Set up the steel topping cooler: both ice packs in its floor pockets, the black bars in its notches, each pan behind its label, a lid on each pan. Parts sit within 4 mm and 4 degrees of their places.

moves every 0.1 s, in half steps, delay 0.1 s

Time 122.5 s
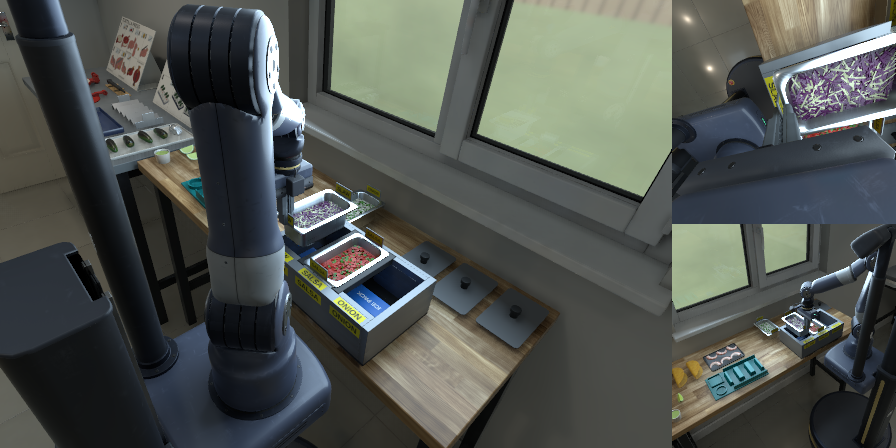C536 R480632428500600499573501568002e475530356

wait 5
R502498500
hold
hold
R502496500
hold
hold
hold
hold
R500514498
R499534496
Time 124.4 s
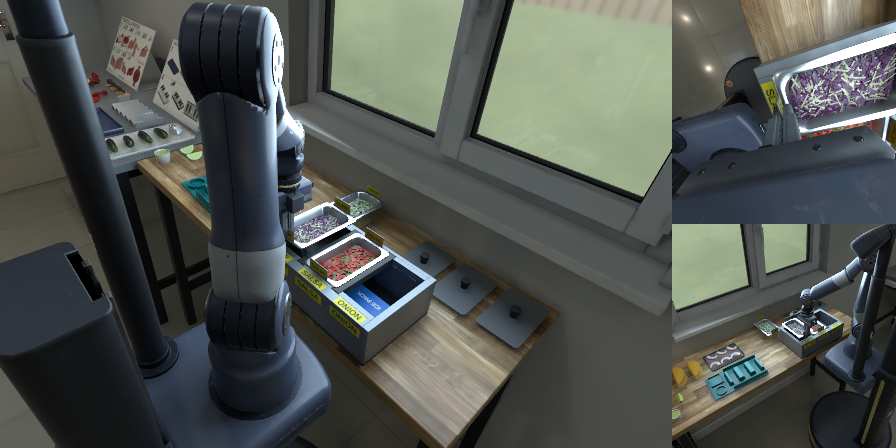C536 R480643428500600499573501568002e475530363

R500530500
R502524498
R502510498
hold
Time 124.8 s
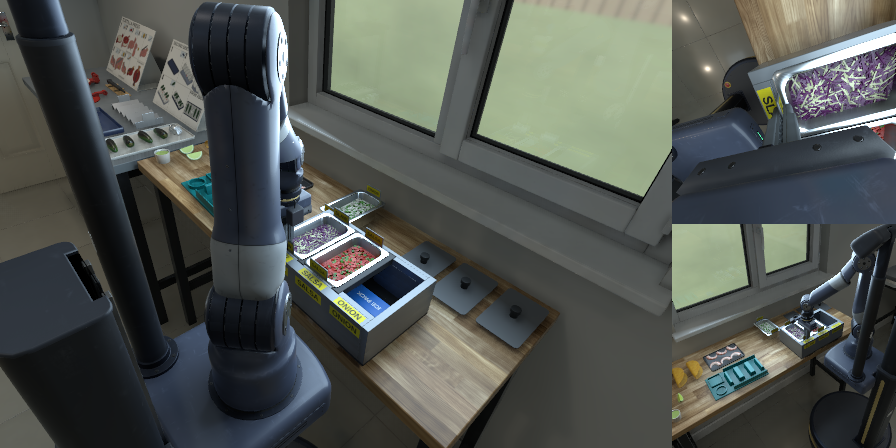C536 R480649428500600500574500568002e476531369

R502500500
hold
hold
R502502498500498500514
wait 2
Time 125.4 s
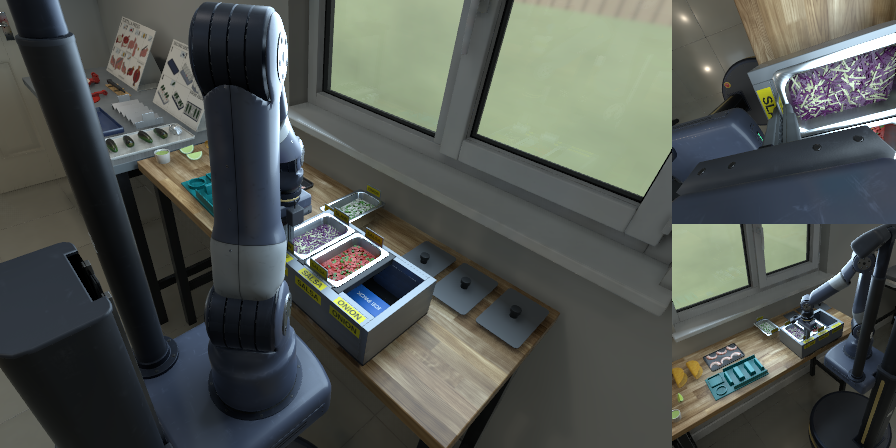C536 R480650428500600500573500568005e476531369

hold
hold
hold
R500474500
R502448502
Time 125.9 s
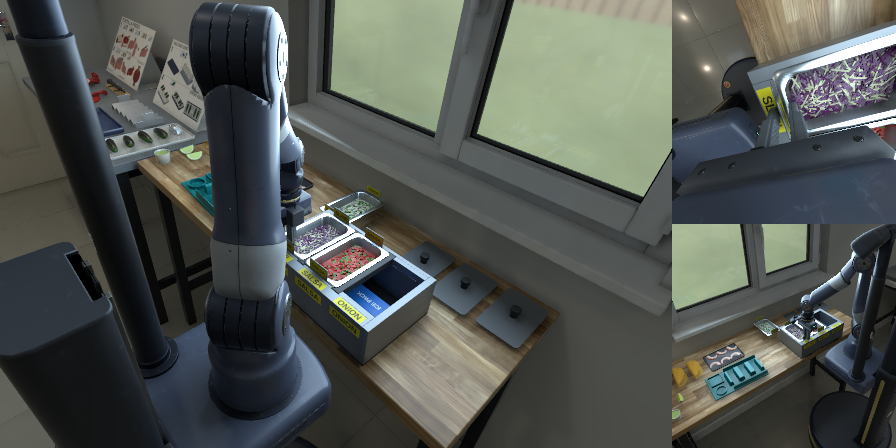C536 R480650428500600500573500568016e476531369

R511428516
R520424535500500500508
R535456563
R547496588
